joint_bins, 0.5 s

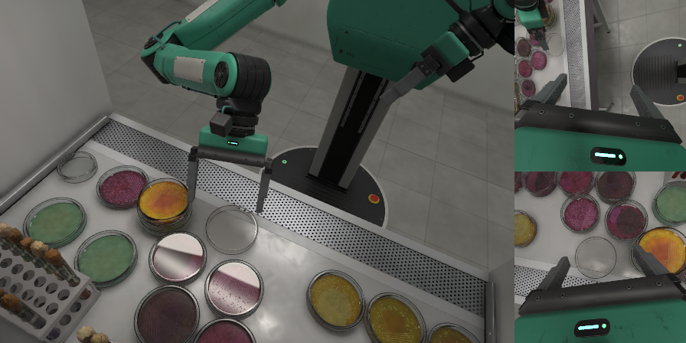R joints 47 37 -45 117 -138 90 36, 618 -159 905, 54 18 -82, 32 -95 1, 110. L joints 81 34 -57 144 -94 91 -1, 355 41 1049, 23 -45 -86, -91 21 -35, 110. Torso joints 570. Camera 923 -17 1395, -61 -19 -77, -42 90 11

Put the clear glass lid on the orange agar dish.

124 124 122 127 122 125 129 255 128 128 128 128 128 128 128 255 128
